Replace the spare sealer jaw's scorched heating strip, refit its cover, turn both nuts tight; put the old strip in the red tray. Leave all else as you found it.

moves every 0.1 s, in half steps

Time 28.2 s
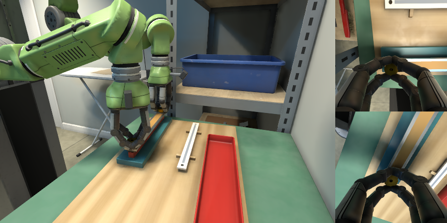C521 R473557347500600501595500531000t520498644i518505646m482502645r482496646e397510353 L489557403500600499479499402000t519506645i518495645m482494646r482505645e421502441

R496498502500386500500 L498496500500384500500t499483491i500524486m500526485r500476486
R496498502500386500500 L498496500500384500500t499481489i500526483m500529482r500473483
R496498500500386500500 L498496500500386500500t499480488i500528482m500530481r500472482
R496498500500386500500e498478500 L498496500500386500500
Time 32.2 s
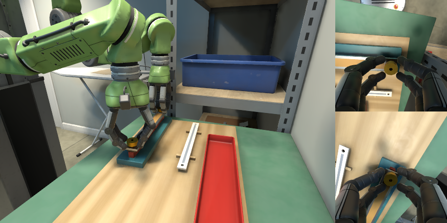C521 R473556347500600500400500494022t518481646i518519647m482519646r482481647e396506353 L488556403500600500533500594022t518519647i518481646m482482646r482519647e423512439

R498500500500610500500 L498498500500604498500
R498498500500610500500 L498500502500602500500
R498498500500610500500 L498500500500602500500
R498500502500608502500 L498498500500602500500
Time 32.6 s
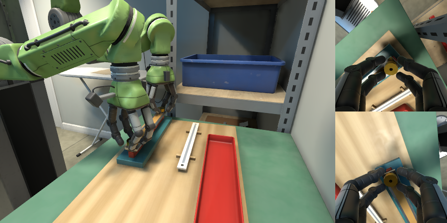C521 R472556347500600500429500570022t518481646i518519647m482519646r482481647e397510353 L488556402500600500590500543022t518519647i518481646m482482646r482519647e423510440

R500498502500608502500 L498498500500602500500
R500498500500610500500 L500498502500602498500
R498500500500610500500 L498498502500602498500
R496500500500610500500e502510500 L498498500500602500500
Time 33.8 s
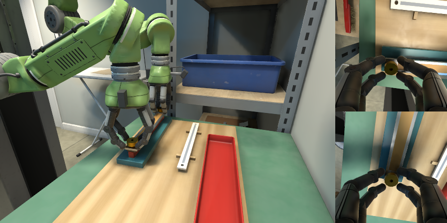C521 R473557347500600500599500486022t518481646i518519647m482519646r482481647e400518353 L489556402500600500469500405022t518519647i518481646m482482646r482519647e422500440

R498498500500588500500 L498500500498582498500
R498500500500566500500 L498500502498562500500
R498500502500536500500 L498498502500534500500
hold
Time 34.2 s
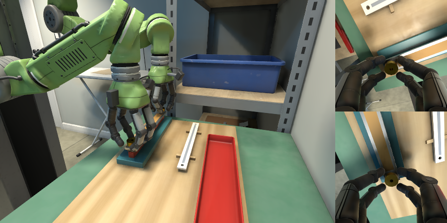C521 R473557347500600500585500448022t518481646i518519647m482519646r482481647e400520353 L489556403500600499436500423022t518519647i518481646m482482646r482519647e421499441

hold
R498498500500500500500 L498498500500500500500
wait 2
Rt500502500i500497500m500498500r500503500 Lt500497500i500502500m500502500r500497500
Rt500504500i500495500m500496500r500505500 Lt500495500i500504500m500504500r500494500
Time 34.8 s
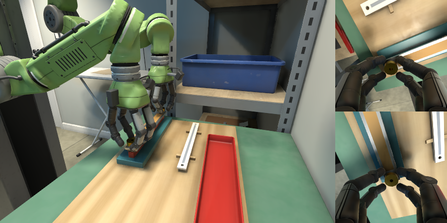C521 R473556347500600500585500448019t518482646i518518647m482518646r482482647e400520353 L489556402500600499436500424019t518517647i518482646m482483646r482517647e421498441

Rt500504500i500495500m500496500 Lt500495500m500504500
Rt500504500i500495500m500496500r500505500 Lt500495500i500504500m500504500r500494500
Rt500504500i500495500m500496500r500505500 Lt500495500i500504500m500504500r500494500
Rt500504500i500495500m500496500r500505500 Lt500495500i500504500m500504500r500494500
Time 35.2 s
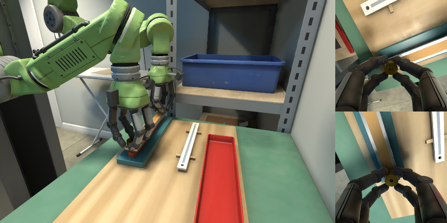C521 R473556347500600500585500448008t518488646i518512647m482513646r482488647e400520353 L489556402500600499436500423008t518511647i518487646m482488646r482510647e421498441

Rt500504500i500495500m500496500r500505500 Lt500495500i500504500m500504500r500494500
Rt500504500i500495500m500496500r500505500 Lt500500499i500504500m500504500r500495499
Rt500504500i500499500m500495500r500505500 Lt500501499i500504500m500499500r500499499
Rt500505500m500495500r500504500 Li500505500m500499500
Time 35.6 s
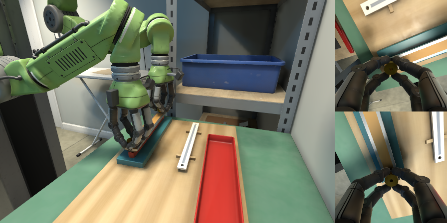C521 R473556347500600500585500448001t519492647i518509647m482509647r482493647e400520353 L488556402500600500436500423004t518510646i518490647m482489647r482508647e421498441

Rt500505500m500495500r500501500 Lt500494498i500506497m500508497r500491496
Rt500507496i500487494m500489494r500512494 Lt500486494i500516491m500519491r500479489
Rt500513492i500475487m500478487r500523487 Lt500483492i500521488m500523488r500474486
Rt500519488i500467480m500471480r500532479 Lm500519490r500477488
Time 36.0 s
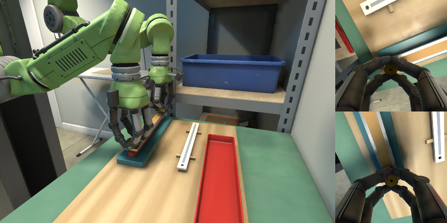C521 R473557347500600500585500448000t519497644i518505645m482504645r482496646e400520353 L488557402500600500436499423000t519504645i518493645m482494645r482505646e421499441

R498498500500496500500m500471482 L498496502500496500500t500488494
R498496502500472500500m500475484r500528482 L498496502500474500500t500488494i500520489m500520490r500477487
R496496502500446500500 L498498500500446500500i500519490m500519490r500478488
R496496500500418498500r500529481 L498496500500418498500t499489495i500518490m500518490r500478487
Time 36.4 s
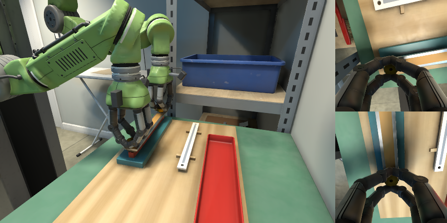C521 R473557347500600500597500474000t520498644i518505646m482503644r482497646e400520353 L488557402500600500460500408000t520502644i518496644m482496644r482502645e421499441

R498498500500396498500 L498496500500398500500
R498496500500386500500 L498496502500388500500t499487493i500521488m500521488r500476485
R498496500500384500500 L498496502500386500500t499484490i500524485m500524485r500473482
R498498500500384500500 L498496500500386500500t499483490i500525484m500526484r500471481
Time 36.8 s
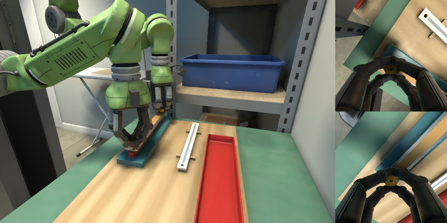C521 R473557347500600500582500557000t520498644i518505646m482503644r482496646e399517353 L489557402500600499542499409000t520502644i518497644m482496644r482502645e421503441

R496496500500384500500 L498498500500386500500
R496496500500386500500 L498496500500388500500
R498498500500386498500 L498496500500388502500
R496498500500384498500 L498498500500386502500
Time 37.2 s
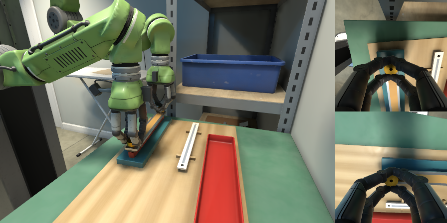C521 R473557347500600500509500600000t520499643i518505646m482503644r482496646e398514353 L489556402500600499596500473000t520502645i518497644m482496644r482502646e422507440

R496496500500386500500 L498496502500386500500
R496498500500386500500m500475484 L498496500500386500500
R496498500500386500500 L498498500500388500500
R496498500500384498500i500469480 L498496500500388500500
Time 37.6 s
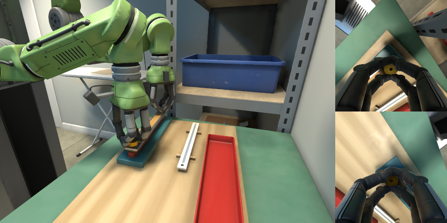C521 R473556347500600500429500571000t520499643i518505646m482503644r482496646e398511353 L489556403501600499583500556000t520503645i518497644m482496644r482502646e422510440

R496498500500386498500 L498496500500388502500
R496498500500386500500r500530480 L498498500500386502500
R496498500500384500500 L498498500500386500500
R498498500500386500500 L498496500500388500500
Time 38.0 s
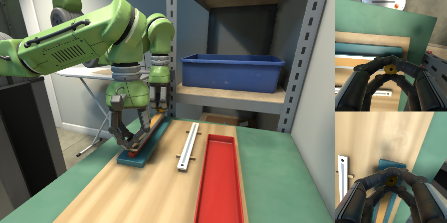C521 R473556347500600500400500491000t520499643i518505647m482503644r482496646e397507353 L489556403500600500512500599000t520503645i518497644m482496644r482502646e423514439

R498498500500384498500 L498496500500386500500
R498498500500384498500m500475484 L498498500500386502500
R496498498500386500500 L498498500500388502500r500471480
R498498500500386500500e498460500 L498498500500388500500e506508497
